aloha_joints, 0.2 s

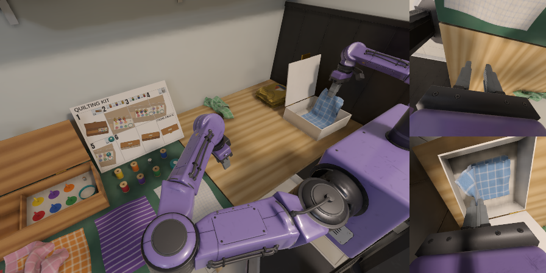R joints 141 86 43 94 -43 -114 48, 448 -504 162, 1 11 -99, 7 99 11, 4. L joints 104 79 78 129 -49 -90 -13, 395 228 139, 1 -31 -95, 100 4 0, 30. Torso joints 690. Base. Camera 4 541 717, 64 -38 -67, -53 -85 -2
[1.816, 1.382, 1.354, 2.244, -0.852, -1.575, -0.230, 0.32, 2.466, 1.508, 0.757, 1.638, -0.754, -1.987, 0.842, 0.04, 0.690, 0.000, 0.000, 0.000]

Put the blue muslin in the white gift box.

[1.816, 1.382, 1.354, 2.244, -0.852, -1.575, -0.230, 0.32, 2.431, 1.505, 0.732, 1.609, -0.834, -1.929, 0.755, 0.04, 0.690, 0.000, 0.000, 0.000]
